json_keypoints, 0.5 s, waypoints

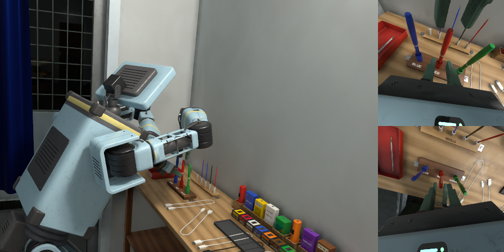R 527 34 188, 0 0 -100, 38 -93 0, 30. L 496 32 100, 83 4 -56, 4 -100 -2, 26. Base. Camera -399 -1254 678, 58 79 -21, 82 -57 9
{"right": {"points": [527.1, 33.7, 307.9, 517.9, 57.0, 188.0, 536.6, 11.2, 187.8]}, "left": {"points": [396.7, 27.1, 167.1, 496.8, 9.4, 99.3, 494.8, 55.3, 100.0]}, "base": [0.0, 0.0, 0.000]}

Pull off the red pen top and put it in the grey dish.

{"right": {"points": [525.2, 34.3, 267.4, 516.8, 57.5, 147.4, 535.2, 11.5, 147.4]}, "left": {"points": [427.5, 30.9, 143.8, 527.6, 12.7, 76.3, 525.8, 58.3, 76.8]}, "base": [0.1, -0.3, 0.000]}
